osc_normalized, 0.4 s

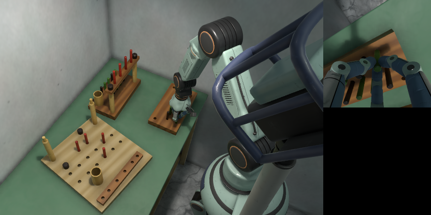R 311 -222 83, 1 0 -100, 86 51 0, 6, tips 0 -11 146, 10 5 146, -9 6 147. Camera 98 601 1207, 21 -58 -78, -90 -42 7

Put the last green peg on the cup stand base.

[-0.001, 0.000, -0.014, 0.000, 0.000, 0.000, 1.00, 0.000, -0.040, 0.027, 0.055, 0.027, 0.038, -0.050, 0.028, 0.049]
